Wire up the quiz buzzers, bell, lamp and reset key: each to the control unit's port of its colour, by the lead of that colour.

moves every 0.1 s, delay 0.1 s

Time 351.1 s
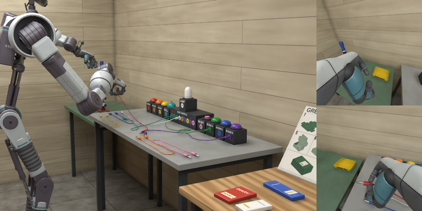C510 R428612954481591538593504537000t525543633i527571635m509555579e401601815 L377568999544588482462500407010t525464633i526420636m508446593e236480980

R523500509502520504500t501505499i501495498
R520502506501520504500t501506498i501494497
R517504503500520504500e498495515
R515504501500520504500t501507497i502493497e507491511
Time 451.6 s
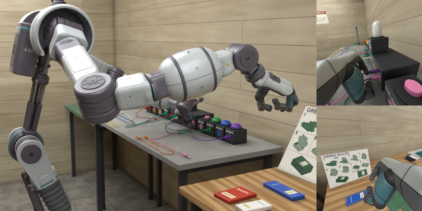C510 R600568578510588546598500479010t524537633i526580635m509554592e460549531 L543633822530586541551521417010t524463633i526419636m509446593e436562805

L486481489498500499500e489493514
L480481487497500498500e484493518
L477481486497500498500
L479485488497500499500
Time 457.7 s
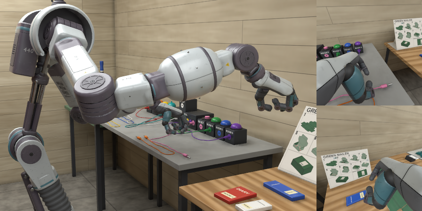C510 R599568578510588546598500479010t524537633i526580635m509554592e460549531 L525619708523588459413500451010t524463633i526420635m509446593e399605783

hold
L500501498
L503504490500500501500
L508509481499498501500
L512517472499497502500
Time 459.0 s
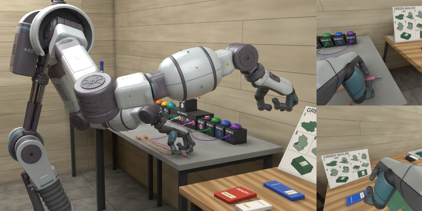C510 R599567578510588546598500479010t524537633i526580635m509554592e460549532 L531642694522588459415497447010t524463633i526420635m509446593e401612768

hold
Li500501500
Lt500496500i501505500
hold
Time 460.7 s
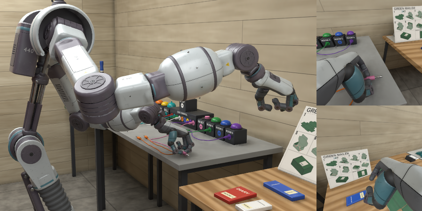C510 R600568578510588546598500479010t524537633i526580635m509554592e460549531 L531637694523588459416497447000t524457633i527430635m509446585e403611769

L500464500501500499500t500497499m500500496e510495503
L500467500501500499500e510496503
L500473499m500499498e509496502
L500486499
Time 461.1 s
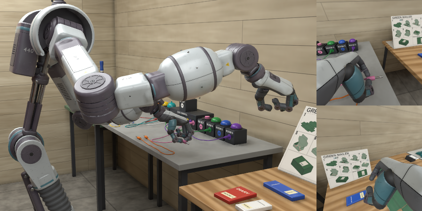C510 R599568578510588546598500479010t524537633i526580635m509554592e460549531 L531623694525589461416500446000t524458633i527429635m509446581e407609770

L500495500500500500500m500498498
hold
hold
hold
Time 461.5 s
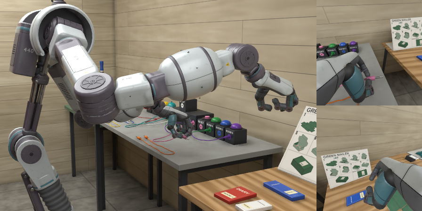C510 R600568578510588546598500479010t524537633i526580635m509554592e460549531 L531621694525589461416500446001t524458633i527429635m509444579e407609770

L508496508500497500500
L517491517500493500500
L526486526499489500500e516494496
L532484532499486501500e521492496
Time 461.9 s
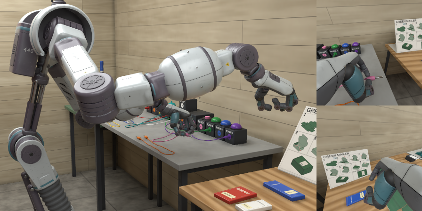C510 R599567578510588546598500479010t524537633i526580635m509554592e460549531 L535618698527588462419499441001t524458633i527429635m509444579e409608769

L535481536500484501500e525490494
L535481537500483501500t501496498i501504498e526490493
L532482539500482500500t501495498i501505498e524490493
L528486541500481500500t501494497i501506497e521490493
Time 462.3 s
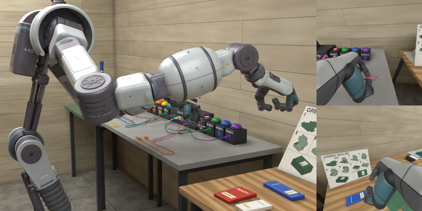C510 R600568578510588546598500479010t524537633i526580635m509554592e460549531 L550611714534588467435497424001t524458633i527429635m509444579e419605767

L521489541500481501500t501493497e517492494
L515493541500480501500t501492496i501507496e513494494
L508498540500479500500e508497495
L503500538500480500500t501491496i502508496
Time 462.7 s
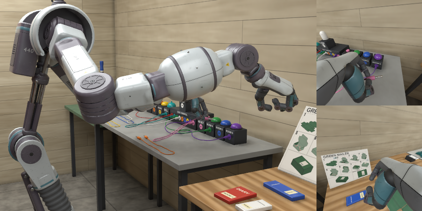C510 R599568578510588546598500479010t524537633i526580635m509554592e460549531 L558607731540588477458495410000t525457633i527430635m509444579e426601765

L498503538500480501500
L494506537500480501500
L491508537500479500500e498502498
L488510536500479500500e497502499
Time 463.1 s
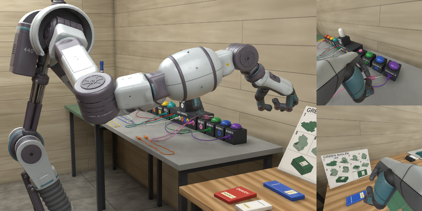C510 R599568578510588546598500479010t524537633i526580635m509554592e460549531 L557609749546588489488494401000t525457633i528430635m509444579e427601763

L486511536501480501500e497503498
L484512535500480501500e496504497
L484512535500480501500e497503498
L484512535500479501500e498502498
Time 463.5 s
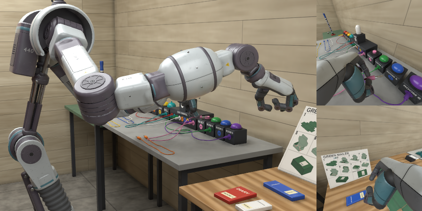C510 R599568578510588546598500479010t524537633i526580635m509554592e460549531 L551613765546589501517493402000t525457633i528430635m509444579e425603762

L484513536500479501500e499502498
L484513536500480500500e499501498
L486514537500480500500e500500498
L488516537500481500500e502499499
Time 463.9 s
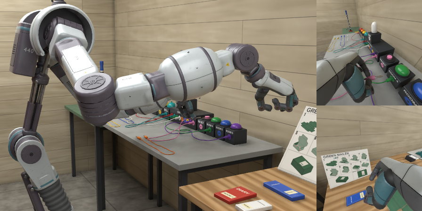C510 R600567578510588546598500479010t524537633i526580635m509554592e460549532 L544618780544589514544492411000t525457633i528430635m509444579e424603762

L493520534499485501500e503498500
L499521531500489500500t501492497i500507497e504497501
L505522526500493500500i500508497e505496502
L508526521t501491496i501508496
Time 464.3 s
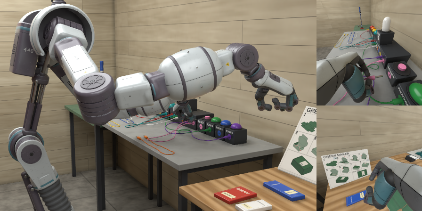C510 R600568578510588546598500479010t524537633i526580635m509554592e460549531 L543627794541589520559491420000t525457633i527430635m509444579e426602762

L510523518
L509518514
L505510508
hold
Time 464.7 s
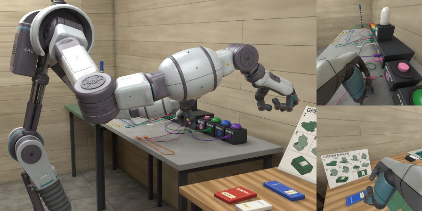C510 R600568578510588546598500479010t524537633i526580635m509554592e460549531 L547635800540589520560491420000t525457633i527430635m509444579e428601763

Lt501492497i501507497
Lt501495498i501504498
Lt501496498i501503498
L503501502501502500500
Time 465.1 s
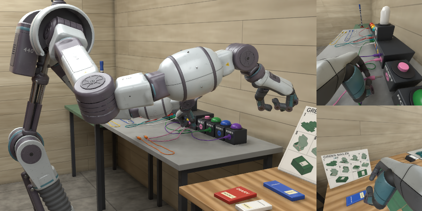C510 R599568578510588546598500479010t524537633i526580635m509554592e460549531 L547635800541589520559491420000t525457633i527430635m509444579e428601763

L505502503501505500500
L506501504500505500500i500504498
L506501503500504500500
L507500503500503499500
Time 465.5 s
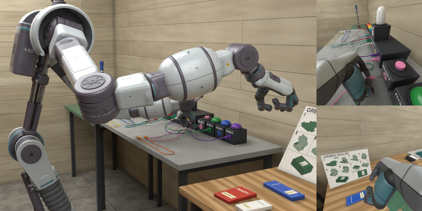C510 R599568578510588546598500479010t524537633i526580635m509554592e460549531 L549635801542589519555492417000t525457633i527429635m509444579e427601764

L506501503
L504500502
hold
hold
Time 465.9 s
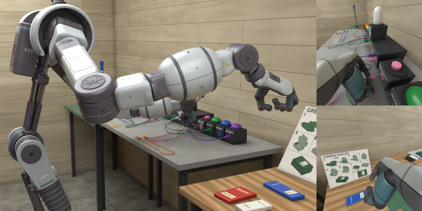C510 R600568578510588546598500479010t524537633i526580635m509554592e460549531 L551636802543589518553492416000t525457633i527429635m509444579e428600764

hold
hold
L504500502i501505498m500501501
L508500504t501491497i502509496m500501502
L510499505t501489495i502511494m500500501
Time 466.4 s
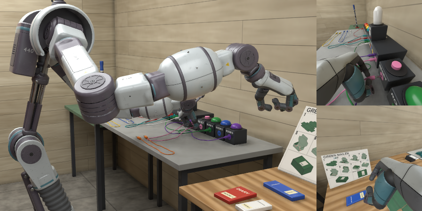C510 R599568578510588546598500479010t524537633i526580635m509554592e460549531 L552636802543589518553492416000t525457633i527429635m509445579e430599764

L509500505t501491497i502508496
L506500503t500497499i500503499m500500499
L503500502t501501500i500499500
hold
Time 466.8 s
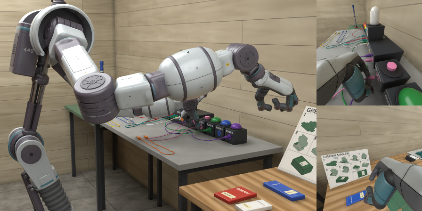C510 R599568578510588546598500479010t524537633i526580635m509554592e460549531 L554635804543589518553492416000t524457633i528430635m509444580e432597764

Lt501502500i500499500
Li500499500
Lt500504500i500496500
Lt500506500i499491500m500501504
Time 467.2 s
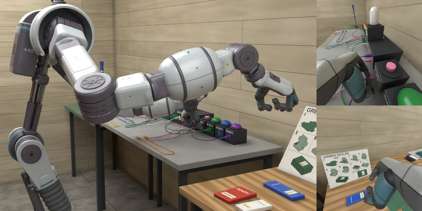C510 R600568578510588546598500479010t524537633i526580635m509554592e460549531 L555635804543589518553492416002t525459633i527428635m509445579e432597764

Lt499505500i499493500m500500507
Lt499501500m500500507
L499500499m500500508
L495501498m500500506e496501503
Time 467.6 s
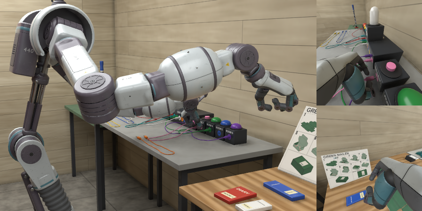C510 R599568578510588546598500479010t524537633i526580635m509554592e460549531 L555635804543589518553492416011t525464633i526420635m509445586e432597764

L490503496m500500505e492505503
L488504495
L489505494
L494501497
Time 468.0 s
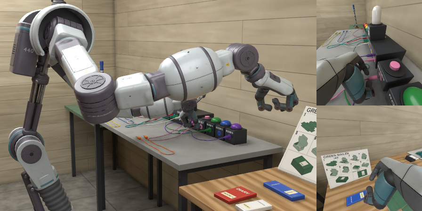C510 R599568578510588546598500479010t524537633i526580635m509554592e460549532 L551637802543589518553492416010t524463633i526420635m509445592e429599765

hold
hold
Lt500499500i500502500
Lt500496500i501505500
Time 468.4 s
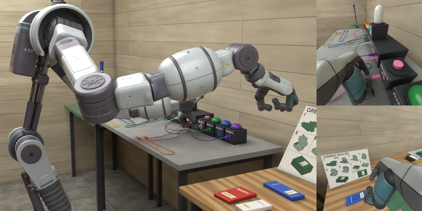C510 R599568578510588546598500479010t524537633i526580635m509554592e460549531 L550637802543589518553492416010t524463633i526420635m509445593e427600765

hold
Lt500497500i501505500
Lt500498500i500505500
Lt500498500i500505500
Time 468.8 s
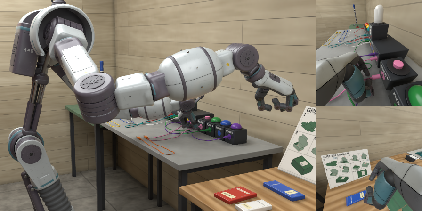C510 R599568578510588546598500479010t524537633i526580635m509554592e460549531 L550637802543589518553492416003t524459633i527425635m509445593e427600765

Lt500497500i500505500
Lt500496500i501505500
Lt500496500i501505500
Lt500496500i501505499
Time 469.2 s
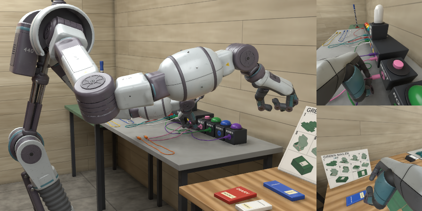C510 R599568578510588546598500479010t524537633i526580635m509554592e460549531 L550637802543589518553492416000t524456633i528433636m509445593e427600765

L501500501t500496500i501505499
L504500502t500495500i500500499
L507500504t500496498i500504498
L510500505t502488493i502513492m500500497
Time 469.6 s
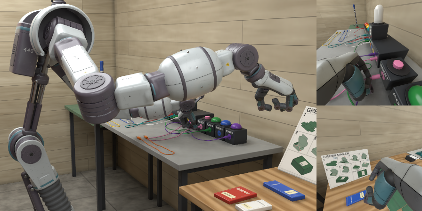C510 R599568578510588546598500479010t524537633i526580635m509554592e460549531 L550637802543589518553492416000t524454634i528434636m509445593e428600765

L512500507t505480488i505522486m500501496
L514500507t506476485i505524482m500500496
L513499506t506477487i504523483m500500496
L510499504500500500500m500500496
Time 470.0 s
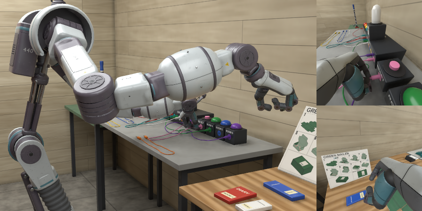C510 R599567578510588546598500479010t524537633i526580635m509554592e460549531 L553637804542589518553492416000t521449630i528437634m509446589e431598765

Lm500500496
Lm500500496
Lm500500496
hold
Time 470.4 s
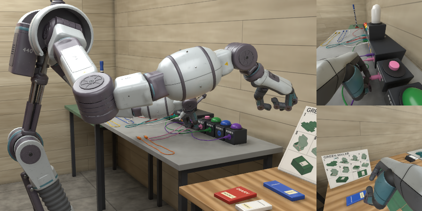C510 R599567578510588546598500479010t524537633i526580635m509554592e460549531 L553637804542589518554492416000t521449630i528437634m509445584e431598764

Lm500499497
L509499504
L505499501
L500499499
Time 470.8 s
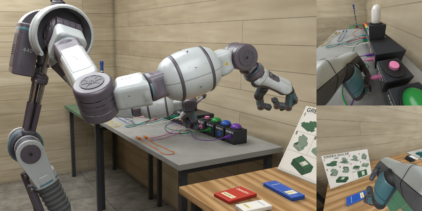C510 R599567578510588546598500479010t524537633i526580635m509554592e460549531 L553637804543588518553492416000t521449631i528437634m509445579e431598764

L499499498
Lm500500499
Lt505487492i503513490m500500502
Lt504502500i500497498m500501508
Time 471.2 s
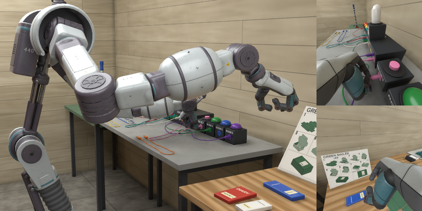C510 R600568578510588546598500479010t524537633i526580635m509554592e460549532 L553637803543589518554492416000t521449631i529437634m509445579e430599764

Lt503513502i498485501m499500510
Lt503514502i498483501
Lt502513502i498486501m500500506
Lt500505501i499495501
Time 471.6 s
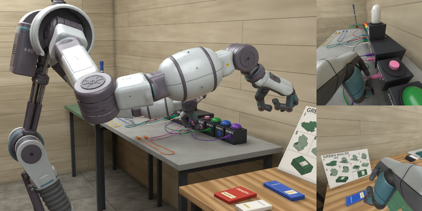C510 R600568578510588546598500479010t524537633i526580635m509554592e460549531 L553637803542589518554492416008t524462633i526422635m508445589e430598764

Lt500500501i500500501
Lt500498500i500502500m500500501
hold
L500499500
L498492499
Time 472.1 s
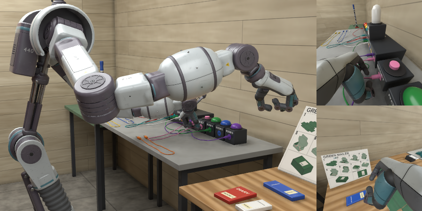C510 R600568578510588546598500479010t524537633i526580635m509554592e460549531 L553637803542589518553492416010t524463633i526420635m509445593e430599764

L494485498e496500506
L490481496
L485482493
L480482490501500501500
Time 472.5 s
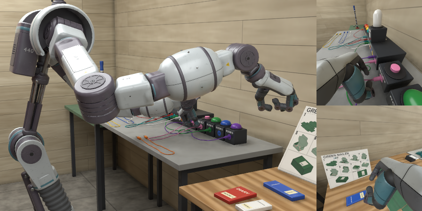C510 R600568578510588546598500479010t524537633i526580635m509554592e460549532 L550632802543589518553492416010t525463633i526420635m509445593e428599766

L478481489
L480484490501500501500
L485488492501500501500
L492495496
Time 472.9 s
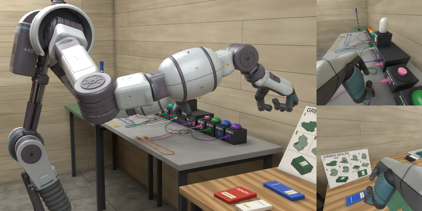C510 R599568578510588546598500479010t524537633i526580635m509554592e460549531 L541624797542589519553493416010t525463633i526420635m509445593e422603766

L498498499
hold
hold
L491493503500503501500e491501511
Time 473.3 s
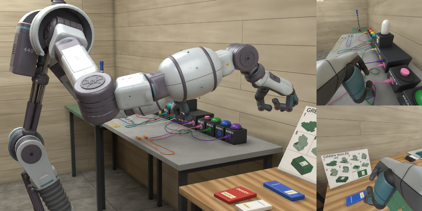C510 R600568578510588546598500479010t524537633i526580635m509554592e460549531 L540623797541589520553494416010t525463633i526420635m509445593e421603766

L481484507501507500500
L471475512501512500500
L464470514501515500500
L460467516501516500500e455501537
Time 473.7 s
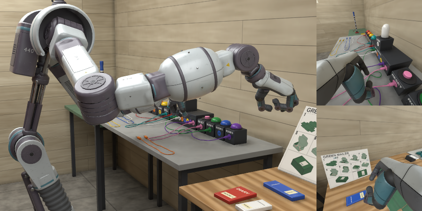C510 R600568578510588546598500479010t524537633i526580635m509554592e460549532 L531616800543589516543495410010t525463633i526420635m509445593e409605776

L459467516501517501500
L459466516500517501500
L459466516500517500500
L459465516501517500500e453489536
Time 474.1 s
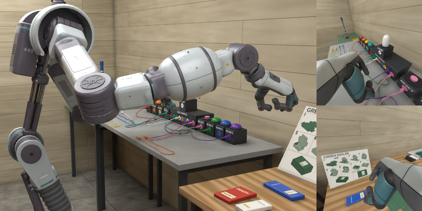C510 R600568578510588546598500479010t524537633i526580635m509554592e460549532 L514602806546589506520497402010t525463633i526420635m509445593e390604791

L459465516501517500500e453485536
L459466516501517500500e452482533
L460466517500517500500e451480531
L460466517500517500500e450477529
